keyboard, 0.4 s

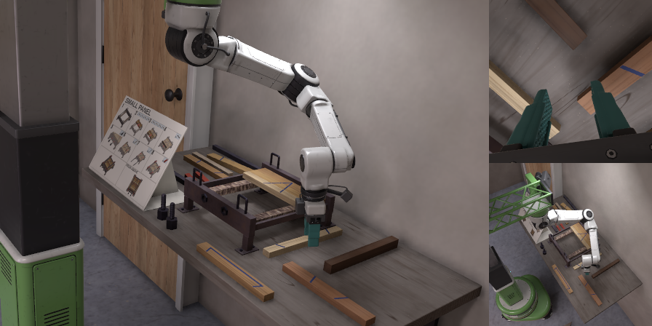R 247 742 1452, 9 99 8, 8 7 -99, 47. Base. Camera 842, 3 35 94, 100 -8 0

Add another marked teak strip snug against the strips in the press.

> d20 f25 s73 e26 j4
